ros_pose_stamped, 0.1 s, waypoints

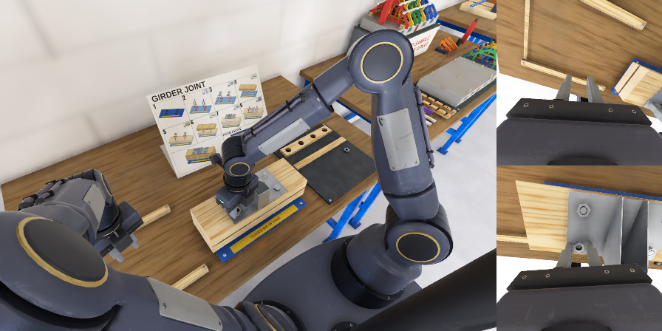R 370 38 113, 0 0 -100, 28 -96 0, 26. L 376 326 171, 0 0 -100, 35 -94 0, 29. Base. Camera 33 234 760, 54 -36 -76, -52 -85 3
right_pose: {position: {x: 0.3701, y: 0.0378, z: 0.1133}, orientation: {x: 0.990, y: 0.143, z: 0.000, w: 0.002}}
right_gripper: {position: 0.0261}
left_pose: {position: {x: 0.3763, y: 0.3263, z: 0.1712}, orientation: {x: 0.984, y: 0.175, z: -0.001, w: 0.001}}
left_gripper: {position: 0.0290}
base: {forward: 0.0000, left: 0.0000, turn_left: 0.000}

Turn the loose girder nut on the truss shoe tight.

right_pose: {position: {x: 0.3704, y: 0.0377, z: 0.1133}, orientation: {x: 0.990, y: 0.139, z: 0.000, w: 0.002}}
right_gripper: {position: 0.0001}
left_pose: {position: {x: 0.3764, y: 0.3261, z: 0.1713}, orientation: {x: 0.984, y: 0.180, z: 0.001, w: 0.000}}
base: {forward: -0.0002, left: 0.0000, turn_left: -0.001}
